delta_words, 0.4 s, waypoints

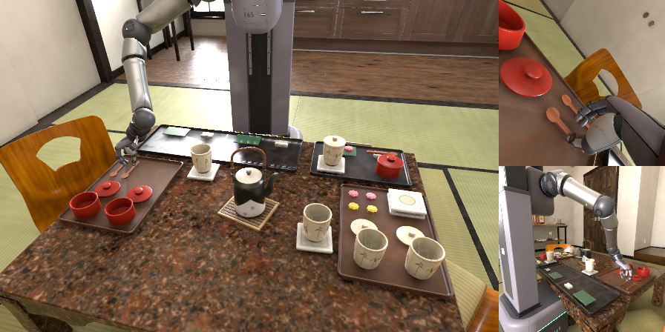R -444 629 912, 0 100 0, -97 0 25, 20, tips 13 23 104, 20 55 105, 5 56 105, -8 34 56. Base. Camera 996, -2 58 81, 100 3 0

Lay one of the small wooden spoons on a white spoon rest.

R left 1 down 27 tipaway 0 open 1t500500500i500500500m500500500r500500500 B500500500
